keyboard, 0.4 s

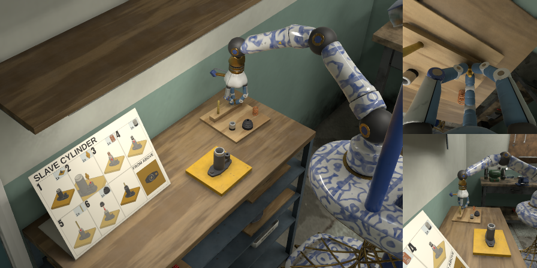R 132 1335 1682, -1 100 0, 72 1 69, 8, tips 0 -12 146, 10 6 146, -11 6 146. Camera 1381, 0 67 74, 100 0 0

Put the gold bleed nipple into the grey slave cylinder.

> r5 x8 middle 0 -1 -1
